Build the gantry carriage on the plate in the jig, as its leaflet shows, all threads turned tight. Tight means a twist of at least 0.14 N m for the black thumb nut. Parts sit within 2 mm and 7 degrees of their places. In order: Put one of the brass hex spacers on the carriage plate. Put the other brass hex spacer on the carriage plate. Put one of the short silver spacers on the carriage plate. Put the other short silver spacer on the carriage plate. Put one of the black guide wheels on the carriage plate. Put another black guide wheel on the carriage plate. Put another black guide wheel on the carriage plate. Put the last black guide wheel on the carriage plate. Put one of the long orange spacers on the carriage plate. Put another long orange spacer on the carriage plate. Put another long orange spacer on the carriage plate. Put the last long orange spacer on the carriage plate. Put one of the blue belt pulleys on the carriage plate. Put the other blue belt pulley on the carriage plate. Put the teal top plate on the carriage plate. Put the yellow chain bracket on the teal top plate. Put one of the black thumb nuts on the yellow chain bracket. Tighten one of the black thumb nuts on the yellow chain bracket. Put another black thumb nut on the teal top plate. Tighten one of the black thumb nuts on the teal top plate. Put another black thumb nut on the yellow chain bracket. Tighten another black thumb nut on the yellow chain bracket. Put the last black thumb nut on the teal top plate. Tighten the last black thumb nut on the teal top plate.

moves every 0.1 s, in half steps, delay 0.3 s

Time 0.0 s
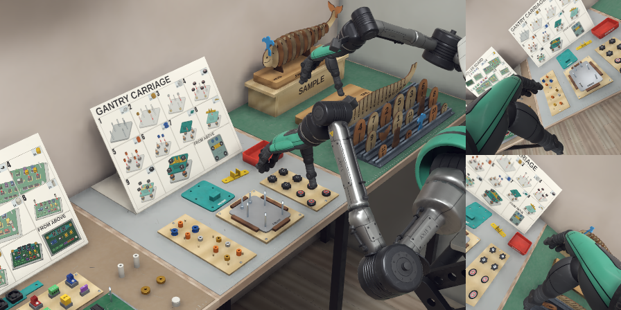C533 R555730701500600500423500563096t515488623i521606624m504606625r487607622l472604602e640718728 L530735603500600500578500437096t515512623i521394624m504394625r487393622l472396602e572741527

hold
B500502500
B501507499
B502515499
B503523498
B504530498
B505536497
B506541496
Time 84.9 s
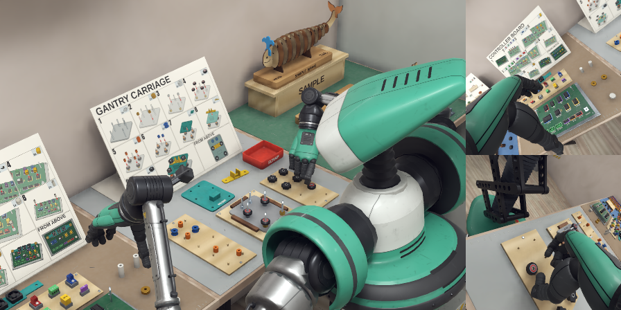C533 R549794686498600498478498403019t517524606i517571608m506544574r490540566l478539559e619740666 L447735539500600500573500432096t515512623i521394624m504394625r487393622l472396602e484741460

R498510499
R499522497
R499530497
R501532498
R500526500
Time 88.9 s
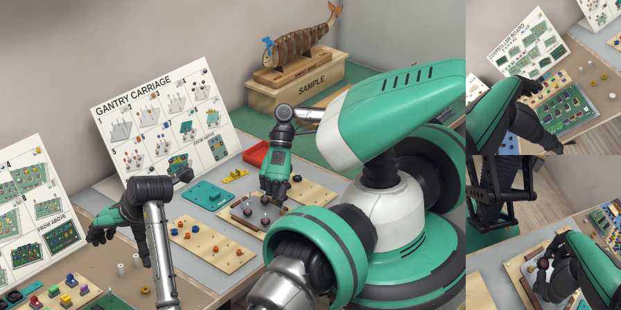C533 R528789653500600500479500402010t517529606i518565607m506544567r490541560l478540554e611741667 L447735539500600500573500432096t515512623i521394624m504394625r487393622l472396602e484741460

R500534500502500501500t500502499i500499500r500500501
R500520500t500501500r500500501
Rt500499500i500501500r500500499
Rt500498500r500500499
Rt500498500i500502500
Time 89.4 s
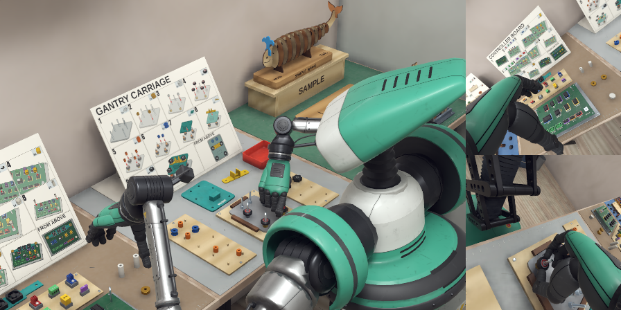C533 R527798654499600501479500402010t517529606i518565607m506544567r490541560l478540554e610744666 L447735539500600500573500432096t515512623i521394624m504394625r487393622l472396602e484741460

Rt500497501i500503500
Rt499496500i499503500m500500501r500500501
Rm500500504r500500502l500499502
Rm500500505r500500503l501498503
Ri500501500m500500504r500500503
Rm500500503r499500503l501499502
Rl500500502
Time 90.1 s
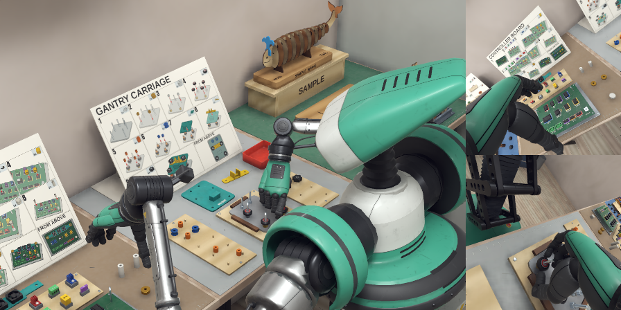C533 R527798654499600501479500402018t517524606i517569607m506544569r490541560l478540555e610744666 L447735539500600500573500432096t515512623i521394624m504394625r487393622l472396602e484741460

Rr500500502
hold
Rr500500501l500501501
R500496500r500499501
R500482500
R498462499t501503500i500498500
R494442491t500501500i500499500e497478505
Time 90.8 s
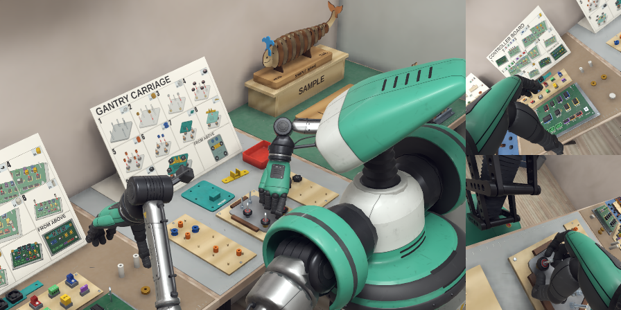C533 R527798654499600501479500402019t516524606i517570607m506544574r490541565l478539559e610744666 L447735539500600500573500432096t515512623i521394624m504394625r487393622l472396602e484741460

R485436479500502500500t500503499i500497499m500500498r500501498l501500498e491476506
R467458452500506500500t500503500i500497500m500500501r500501500l501500500
R448488426498508499500t500501500i500498500m500499500
R437506416500508500500i500499501m500500501r500500501l500500501
R439516415500508500500
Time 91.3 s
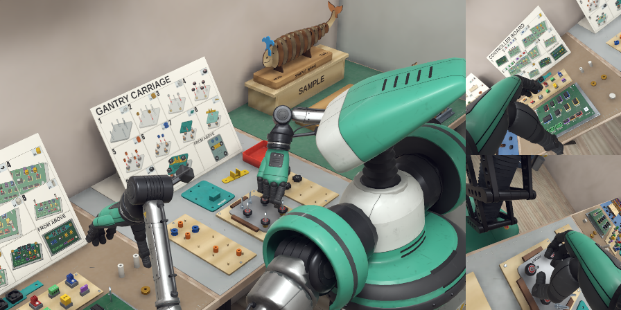C533 R526787651499600501478501402016t517525606i517569607m506544573r490540565l479539559e610740667 L447735539500600500573500432096t515512623i521394624m504394625r487393622l472396602e484741460

R440520416500510500500t501503499i501497499m500500498r500500498l500500498e444514490
R443524420499510502500t501500500i500499500m500500501r500499500l500499500e446512488
R449522428499508502500t500502500i500497499m500500499r500500499l500500499e449512486
R457522438499506502500t500500501i500501501m500500501r500500501l500500501
R469522456
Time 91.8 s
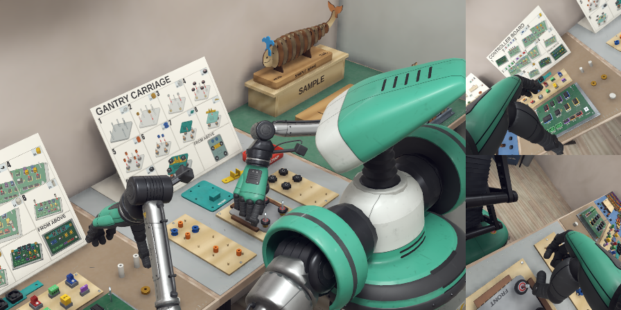C533 R510789630500600501471501404013t517527606i518566607m506543573r490541565l479539559e596744666 L447735539500600500573500432096t515512623i521394624m504394625r487393622l472396602e484741460

R481518474
R492510487
hold
hold
hold
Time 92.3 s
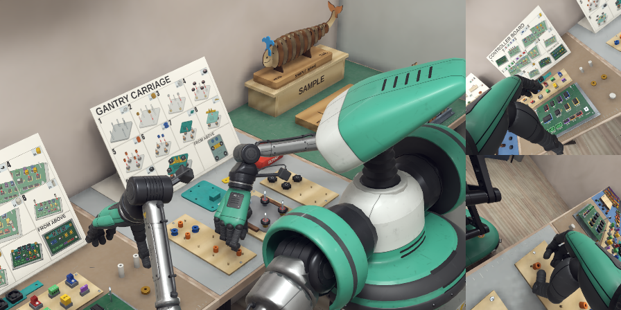C533 R500794615500600500467500406011t517528606i518566608m506543574r490540566l479539559e585747662 L447735538500600500573500432096t515512623i521394624m504394625r487393622l472396602e484741460

R502510501500502500500
R502520501
R500526500
R499528502502500501500
R500526500
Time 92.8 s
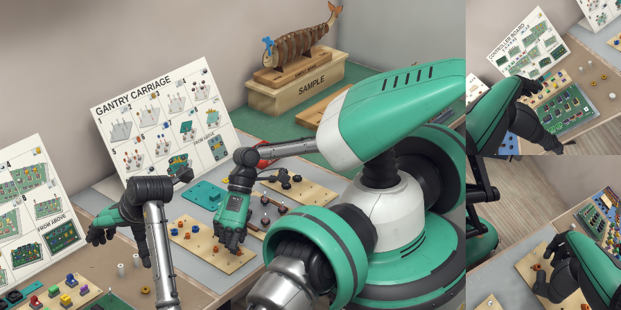C533 R500796615499600500466500406012t517528606i518566608m506543574r490540566l479539559e585748662 L447735538500600500573500432096t515512623i521394624m504394625r487393622l472396602e484741460

R500518500
R500508500
hold
Rt500503500i499498501
Rt500505500i500496501
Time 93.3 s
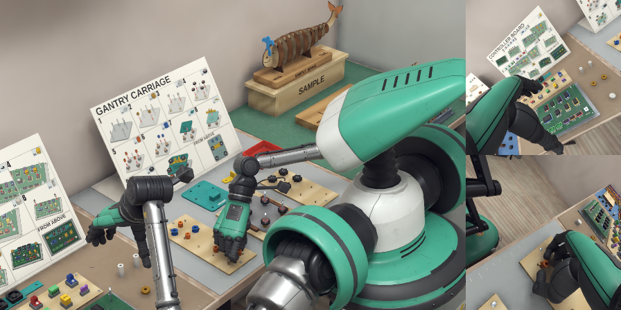C533 R499802615499600500466500406011t517528606i518565607m506543574r490540566l479539559e585751661 L447735538500600500573500432096t515512623i521394624m504394625r487393622l472396602e484741460

Ri500496501
Ri500496501
Rt500502500i500495500
hold
Rt500502500i500495500
Rt500498499i500500501
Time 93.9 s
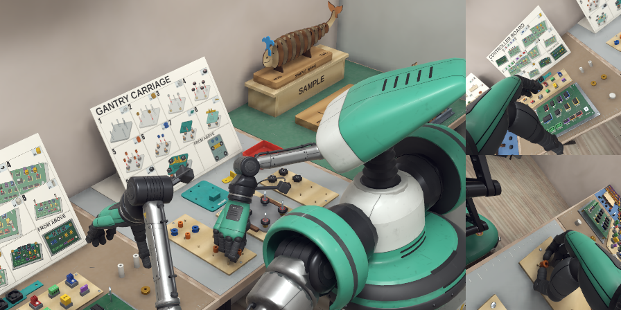C533 R499802615499600500466500406005t517533606i518562607m506543574r490540566l479539559e585751661 L447735538500600500573500432096t515512623i521394624m504394625r487393622l472396602e484741460

Rt500501498i500498499m500500499r500500499l500500499
Rt501502498m500500497r500500497l501500497
Rt501503499i501497499
Rm500500497r500500497l501501497
Rt500502500m500500497r500500497l500500498
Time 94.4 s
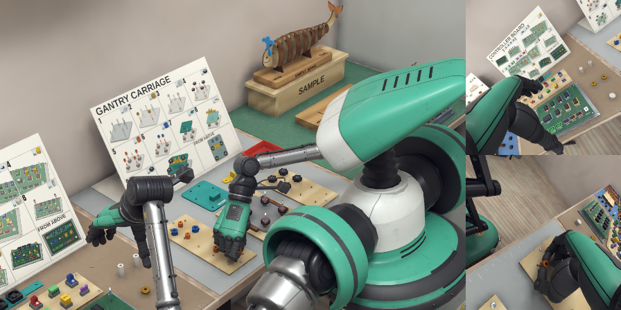C533 R499802615499600500466500406003t517533606i518559607m506543574r490540566l478539559e585751661 L447735538500600500573500432096t515512623i521394624m504394625r487393622l472396602e484741460

Rm500500497l500500498
Rt500503499i500497499m500500497r500500497l500500498
R502500501m500500497l500501498
R502490501r500501498
R502476504
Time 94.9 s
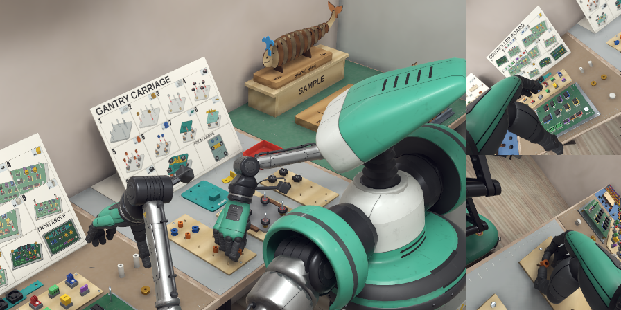C533 R499802615499600500466500406002t518534606i519558607m507543569r490540561l479539555e585751661 L447735538500600500573500432096t515512623i521394624m504394625r487393622l472396602e484741460

R508456513m500501498l500501499
R520444525i501496499r499501499e520470518
R536448547
R549460568
R557472578
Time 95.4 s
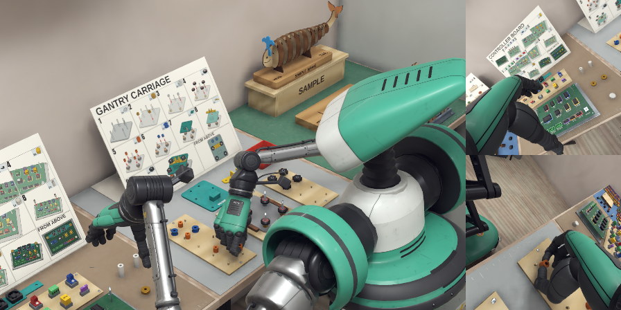C533 R500797616499600501466500406002t518534606i518558607m507544565r490541558l478541553e586749662 L447735539500600500573500432096t515512623i521394624m504394625r487393622l472396602e484741460

R560482580
R560488580e562482507
R559492579e559480505
R553496573
R545500563
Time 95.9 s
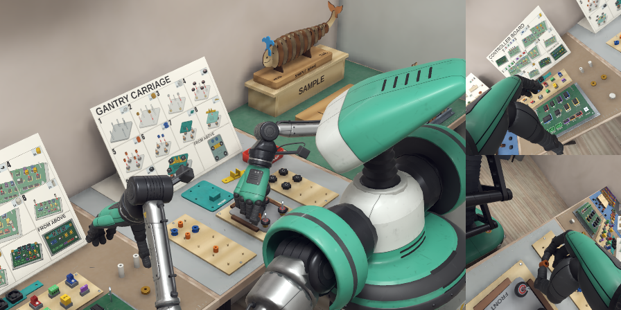C533 R513787634498600501466500406002t518534606i519557608m507544564r490542558l478541552e601743666 L447735539500600500573500432096t515512623i521394624m504394625r487393622l472396602e484741460

R532504547
R521508530
R510504514
hold
R500500500
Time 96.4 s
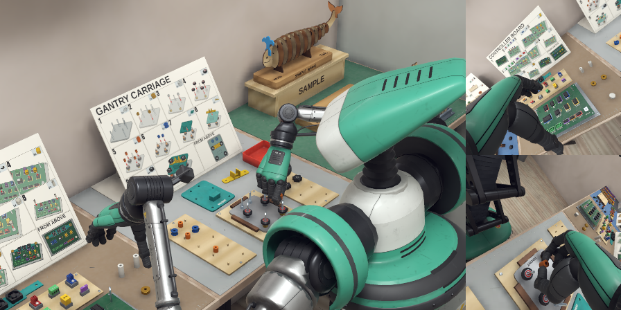C533 R526787652498600501466500406002t518534606i519557608m507544564r490542558l478541552e614740667 L447735539500600500573500432096t515512623i521394624m504394625r487393622l472396602e484741460

hold
hold
R500506500
R500514500
R501522498
R501528498
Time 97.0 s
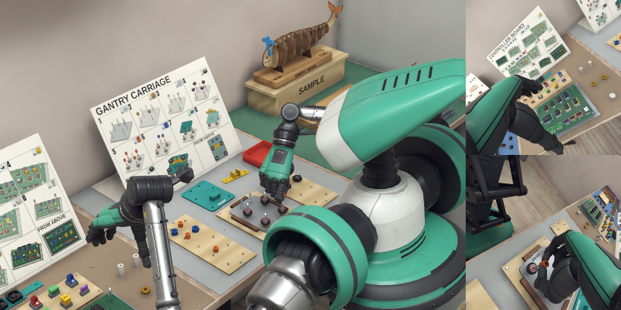C533 R528788654499600501466500406002t518534606i519557608m507544564r490542558l478541552e615740667 L447735539500600500573500432096t515512623i521394624m504394625r487393622l472396602e484741460

R500530500
R500526500t500502500
R500516500t500501500i500499500
Rt500499500i500501500
hold
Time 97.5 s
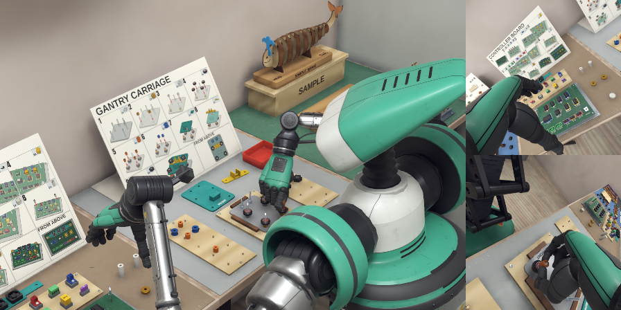C533 R528794653499600501466500406002t518534606i519557608m507544564r490542558l478541552e615742666 L447735539500600500573500432096t515512623i521394624m504394625r487393622l472396602e484741460

Rt500498500i500502500
Rt500497500i500503500
Rt500494500i499507500m500500502r500500501l500499501
Rt500496500i499508500m500499505r500498503
Ri499505500m500500506r501497504l501498503
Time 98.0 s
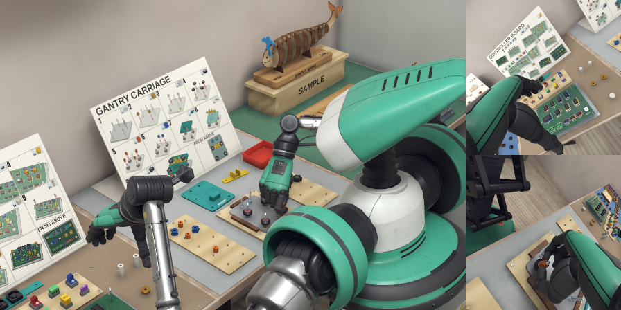C533 R528796654499600501466500406005t518532606i519559608m507544564r490542558l478541552e615743666 L447735539500600500573500432096t515512623i521394624m504394625r487393622l472396602e484741460

Ri499501500m500500506r500499505l501498503
Rm500500505r500501504l501498503
Rr500501503l500500502
Rr500500502l500500502
Rm500500501r500500502
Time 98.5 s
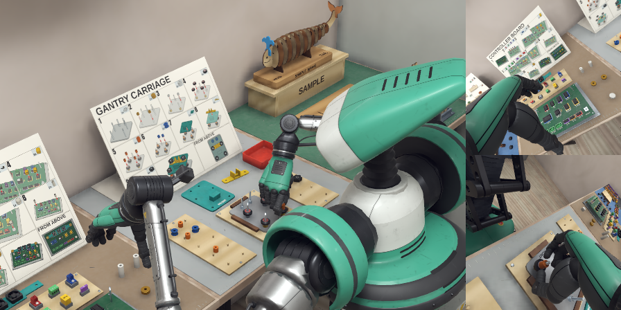C533 R528796653499600501466500406013t518528606i517566608m507544571r490539563l479539556e615743666 L447735539500600500573500432096t515512623i521394624m504394625r487393622l472396602e484741460

Rl500500502
R500496500
R500482500
R498466499
R485460486500504500500
R466464471500510500500e480488506
R447478456500528500500
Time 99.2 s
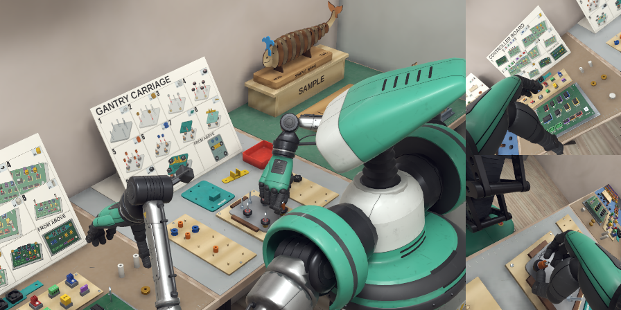C533 R528794654499600501466500406012t518528606i517566608m507544574r490540566l478539559e615743666 L447735539500600500573500432096t515512623i521394624m504394625r487393622l472396602e484741460

R437496447498548499500
R431506441500556500500
R431510441500558500500
R431510441499560502500
R430512443501560503500e459502497
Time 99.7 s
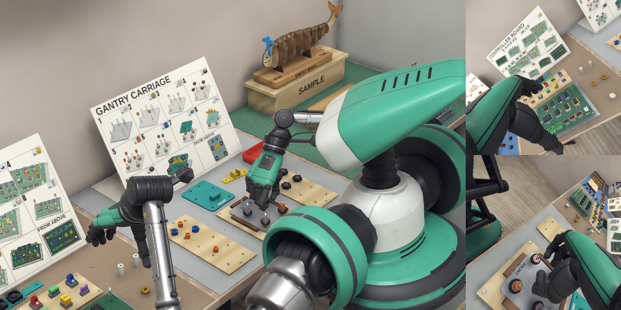C533 R517787645500600501447500415012t518528606i517566608m507544574r490540566l478539559e610741667 L447735539500600500573500432096t515512623i521394624m504394625r487393622l472396602e484741460

R430514443501558503500e448502495
R433514442501558503500
R439516446501550503500
R447514456502538501500
R461516468500522500500
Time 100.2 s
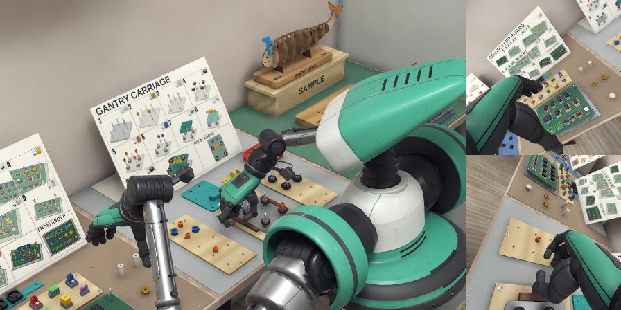C533 R498790629500600500411500455012t518528606i517566608m507544574r490540566l478539559e599742666 L447735539500600500573500432096t515512623i521394624m504394625r487393622l472396602e484741460

R477516480
R489508491
hold
hold
hold
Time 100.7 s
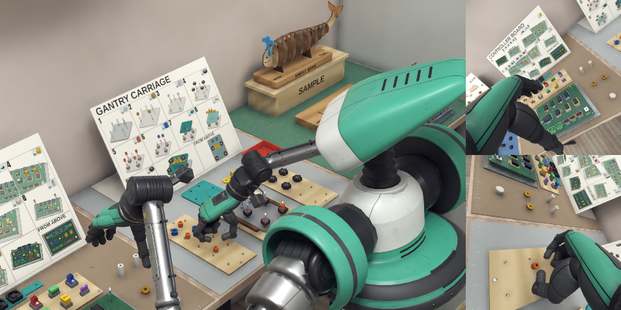C533 R486794619501600500402501482012t518528606i517566608m507544574r490540566l478539559e585746662 L447735538500600500573500432096t515512623i521394624m504394625r487393622l472396602e484741460

R500510500
R500522500
R501528498501500503500
R503528499
R502524501
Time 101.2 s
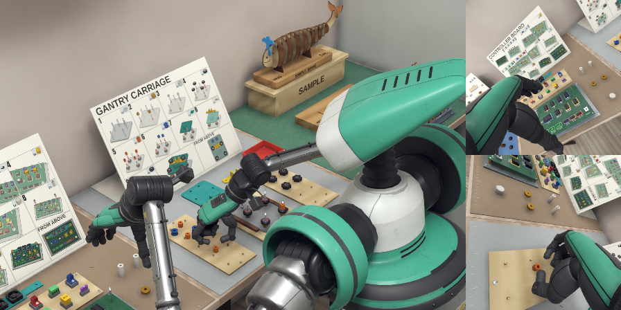C533 R486796618500600500402500482012t518528606i517566608m507544574r490540566l478539559e585747662 L447735538500600500573500432096t515512623i521394624m504394625r487393622l472396602e484741460

R500518500
R500510500
R500504500
Rt499503501i500498501
Rt499505501i500496501
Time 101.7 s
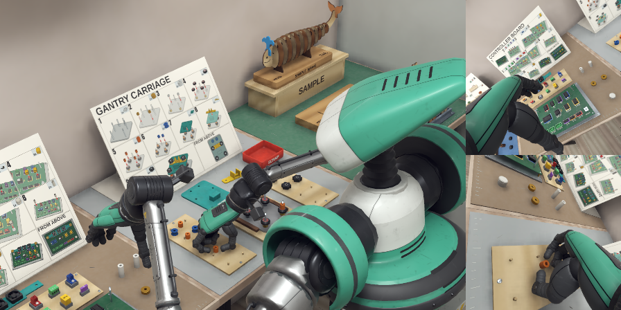C533 R486802618499600500402499482012t518528606i517566607m507544574r490540566l478539559e586750661 L447735539500600500573500432096t515512623i521394624m504394625r487393622l472396602e484741460

hold
Rt500503500i500495500
Ri501495500
Rt501502500i501495500
Rt500502500i500496501
Rt501499500i500499500
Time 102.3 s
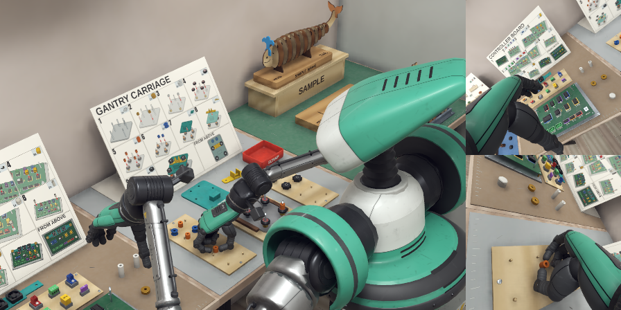C533 R485802618499600500402499482006t517532607i518562608m507544574r490540566l478539559e586750661 L447735538500600500573500432096t515512623i521394624m504394625r487393622l472396602e484741460

Rt500502498i500498498m500500498r500500498l501501499
Rm500500497r500500497l501501497
Rt500504498i500497499m500500497r500500497
Rt500503499m500500497r500500497l500500497
Rm500500497r500500497
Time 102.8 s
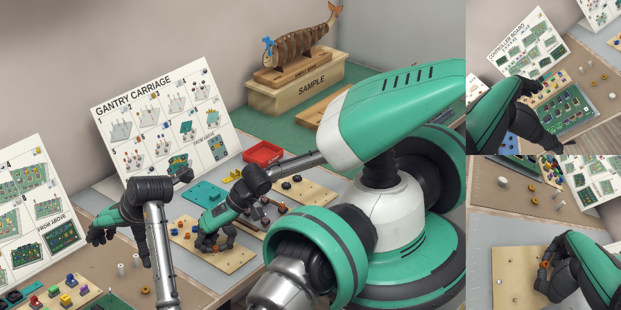C533 R485802618499600500402499482003t517533606i518558607m507544574r490540566l479539559e586750661 L447735538500600500573500432096t515512623i521394624m504394625r487393622l472396602e484741460

Ri500496499m500500497r500500497l500500498
Rm500500497r500500497l500501498
R502502501
R502492501i501496499m500500497r500501498l500501498
R503476502
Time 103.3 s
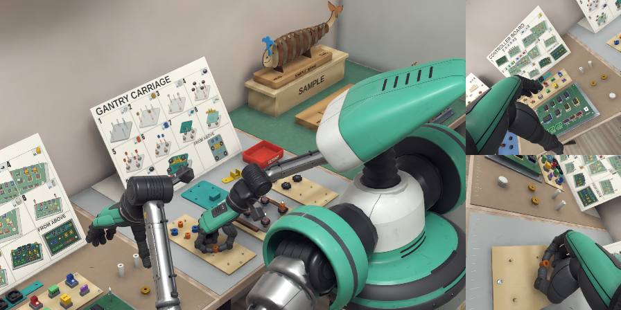C533 R485802618498600500402499482002t518534606i518558607m507544568r490540561l479540555e586750661 L447735538500600500573500432096t515512623i521394624m504394625r487393622l472396602e484741460

R508458513501496498500e508472513
R518448524501488498500m500501499r500502499
R533450545500472500500
R544460564500458500500
R551472576498450499500
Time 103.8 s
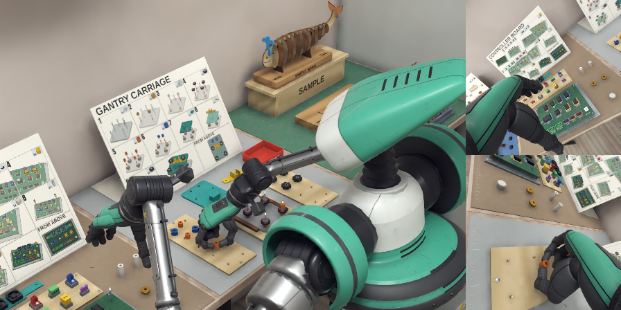C533 R486798620499600501402499481002t518534606i519557608m507544565r490541558l478541552e586748662 L447735539500600500573500432096t515512623i521394624m504394625r487393622l472396602e484741460

R553480580498448499500
R556488579498448499500
R556492579500448500500
R554494578500448500500
R552496577498450499500
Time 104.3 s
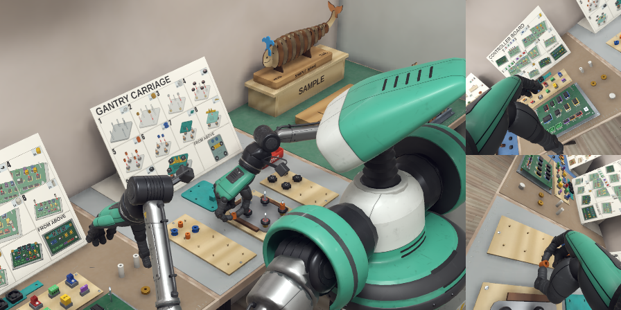C533 R498788636499600501416500446002t518534606i519557608m507545564r490542557l478541552e599741667 L447735539500600500573500432096t515512623i521394624m504394625r487393622l472396602e484741460

R548498569499460497500
R541500558501470498500e503492502
R531506544501482498500e503492502
R519508529
R510506514
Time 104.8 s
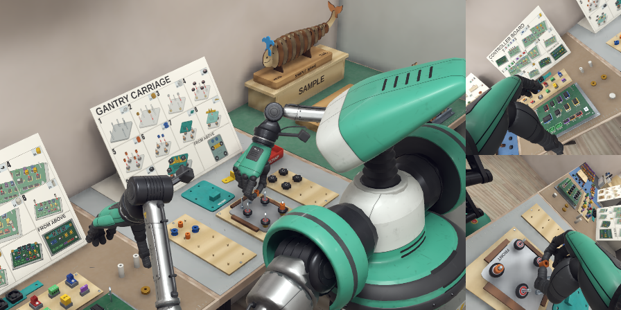C533 R512786657498600500447499415002t518534606i519557608m507545564r490543557l478541552e605741667 L447735539500600500573500432096t515512623i521394624m504394625r487393622l472396602e484741460

hold
hold
hold
R498506499
R498512499
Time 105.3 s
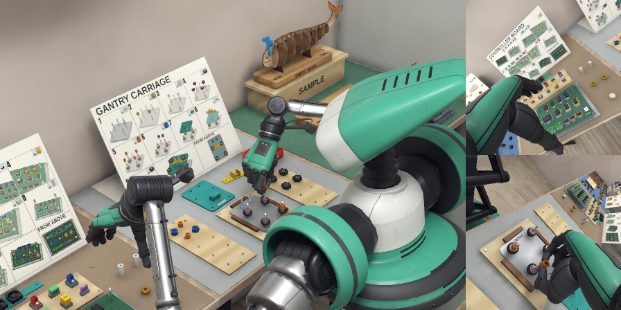C533 R517788664499600501454500411002t518534606i519557608m507545564r490543557l478541552e606740667 L447735539500600500573500432096t515512623i521394624m504394625r487393622l472396602e484741460

R501522498
R501528498
R500530500
R500526500t500502500i500497498
R500514500t500501500i500499499
Rt500499500i500501500
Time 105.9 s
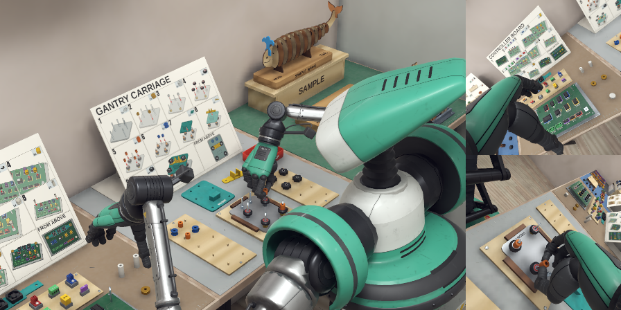C533 R517792663499600501454500411002t518534606i519557608m507545564r490543557l478541552e605742667 L447735539500600500573500432096t515512623i521394624m504394625r487393622l472396602e484741460

R500500500500498500500i500501500
Rt500498499i500502500
Rt500497500i500503500
Rt500494500i500507500m500500502r500499501l500500501
Rt500496500i499506500m500499505r500500503
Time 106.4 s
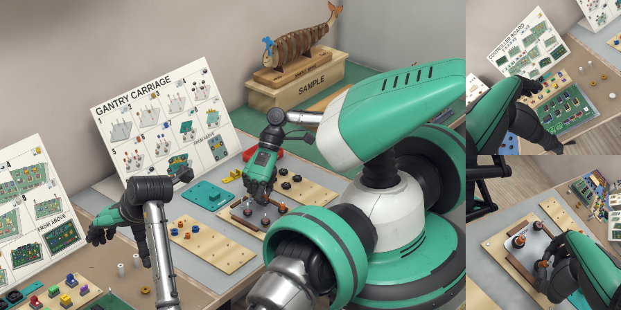C533 R517796663499600501454500411004t518533606i519559608m507545564r490543557l478541552e605743666 L447735539500600500573500432096t515512623i521394624m504394625r487393622l472396602e484741460

Rt500498500m500500506r500500504l501498505
Rm500500506r500499503
Rm499500505r499499502l500500503
Rr499500502l500500503
Rr500500502l500500502
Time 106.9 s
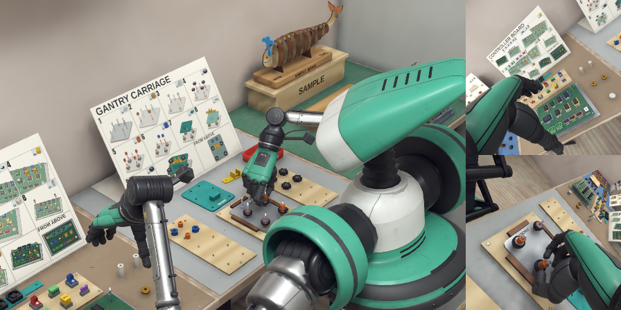C533 R517796663499600501454500411012t517528606i518566608m507544569r490542560l478540554e605743666 L447735539500600500573500432096t515512623i521394624m504394625r487393622l472396602e484741460

Rm500500501r500500502
Rr500500502l500500501
R500496500r500500502
R500482500r500499501
R497466498500502500500r500499501
R478464490500504500500
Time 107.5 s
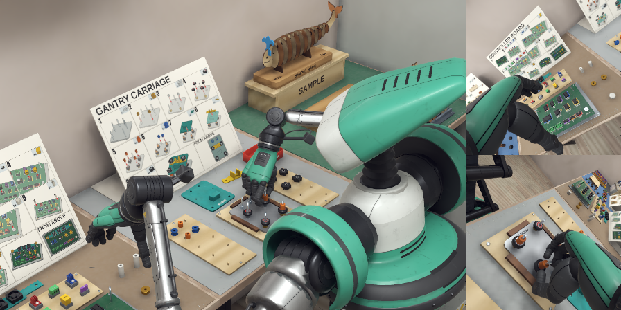C533 R517796663499600501454500411013t518528606i518566608m506544574r490541565l478539559e605743666 L447735539500600500573500432096t515512623i521394624m504394625r487393622l472396602e484741460

R454472482500512500500
R432488477500530500500e465494499
R416500472500548500500e465496499
R414508468500556500500
R414510468499558502500
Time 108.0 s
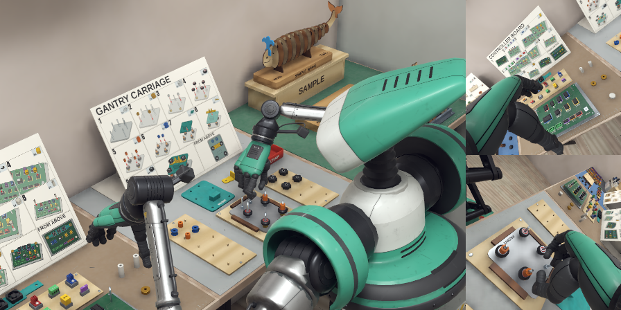C533 R510788661499600501448500415013t518528606i518566608m506544574r490540566l478539559e602742667 L447735539500600500573500432096t515512623i521394624m504394625r487393622l472396602e484741460

R413510469501560503500
R411512468502560501500
R412512467502560501500
R414512468501558503500e438490481
R421512470501548503500
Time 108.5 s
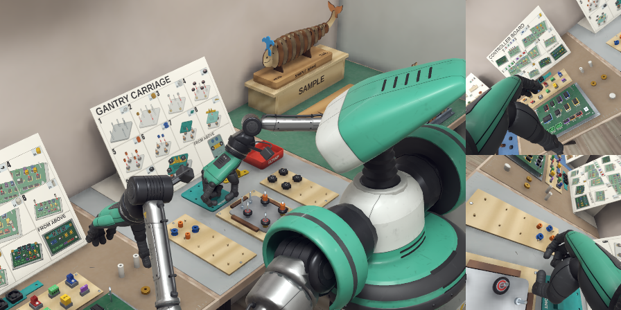C533 R486791653500600500412500452013t518528606i518566608m506544574r490540566l478539559e591742665 L447735539500600500573500432096t515512623i521394624m504394625r487393622l472396602e484741460

R433510475502536501500
R452510483502522501500
R469508489
R484504495
hold
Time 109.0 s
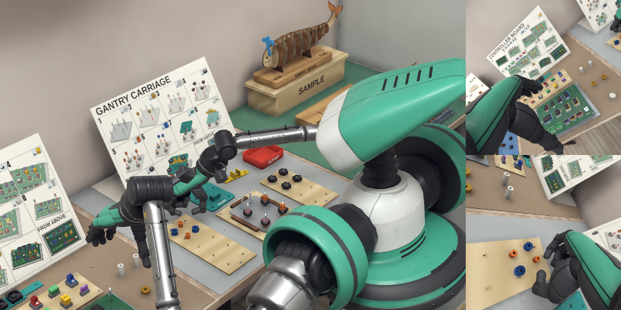C533 R466794645500600500400500493013t518528606i518566608m506544574r490540566l478539559e574741660 L447735538500600500573500432096t515512623i521394624m504394625r487393622l472396602e484741460

hold
hold
R502510501
R502522501
R502528501
R500530500
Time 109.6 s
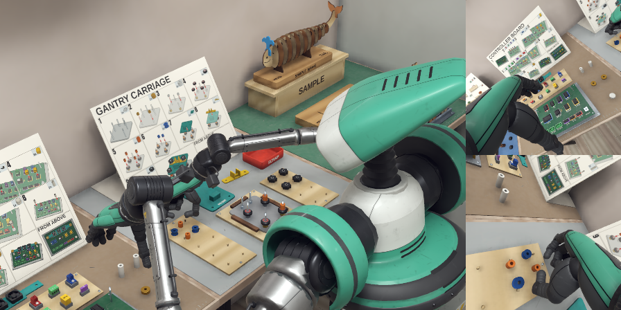C533 R462794644499600500400499495013t518528606i518566608m506544574r490540566l478539559e570741657 L447735539500600500573500432096t515512623i521394624m504394625r487393622l472396602e484741460

R500526500
R501518498
R501510498
hold
hold
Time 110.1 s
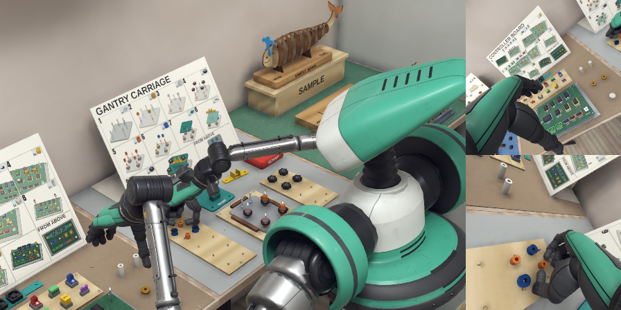C533 R463801644499600500400499495013t518528606i518566608m506544574r490540566l478539559e570744656 L447735539500600500573500432096t515512623i521394624m504394625r487393622l472396602e484741460

Rt500502501i500498501
Rt500505501i500496501
hold
Ri500495501
Rt500502500i500495501
hold
Rt500502500i501495500
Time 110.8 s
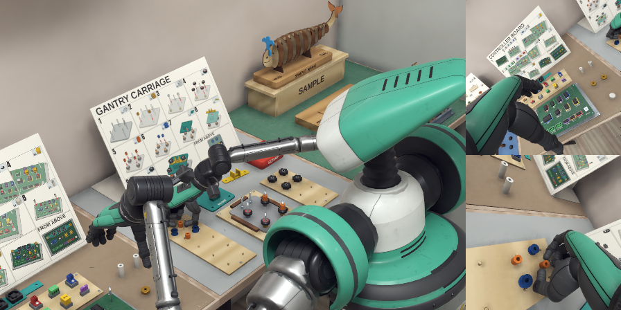C533 R462802644499600500400499495007t517531607i518563607m506544574r490540566l478539559e570745656 L447735538500600500573500432096t515512623i521394624m504394625r487393622l472396602e484741460

Rt500503500i501495500
Rt500500499i500498499
Rt501502498i500498498m500500497r500500497l501500497
R502506501
Rt501504498i501497499m500500497r500500497
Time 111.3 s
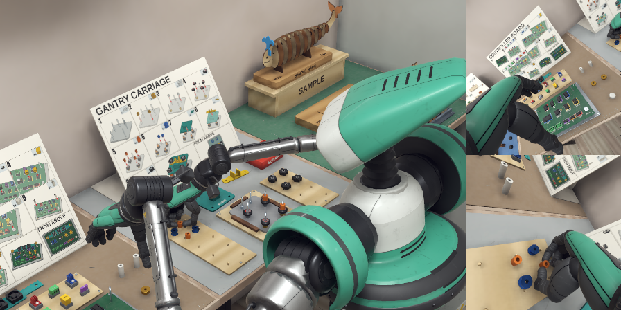C533 R462802644499600500400499495003t517534607i519558608m506544574r490540566l478539559e570745656 L447735538500600500573500432096t515512623i521394624m504394625r487393622l472396602e484741460

Rm500500497r500500497l501501498
hold
Rm500500497r500500497l500500498
R503502499t500502499m500500497r500500497l500500498
R503490499
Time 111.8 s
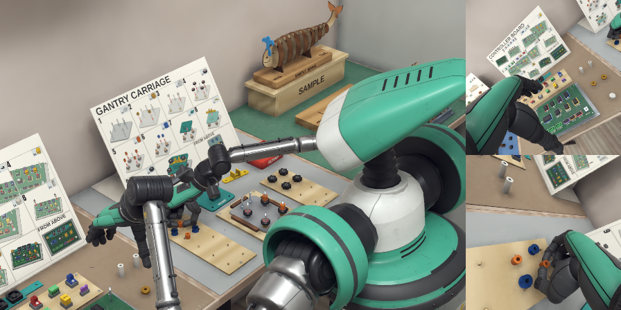C533 R462802644499600500400499495002t518534605i519558607m506544570r490540562l479539556e570745656 L447735538500600500573500432096t515512623i521394624m504394625r487393622l472396602e484741460

R507478500m500500497r500501498l500501498
R530470498e527482520
R560470496e555480533
R583472497t501503499i500496499m500501500r500502499
R599472495
